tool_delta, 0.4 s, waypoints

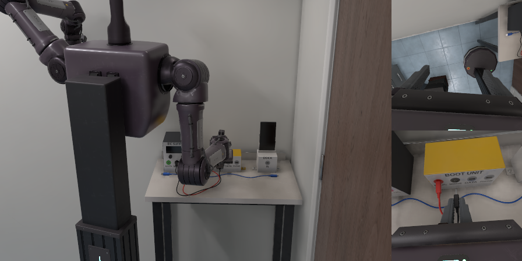R 94 814 1710, 4 77 64, 100 -1 -6, 10. L -513 422 1791, 0 100 0, 94 0 -35, 110. Base. Camera 874, -1 35 94, 100 1 0

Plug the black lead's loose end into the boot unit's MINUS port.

R504499504500500500490 L500500500 B500500500
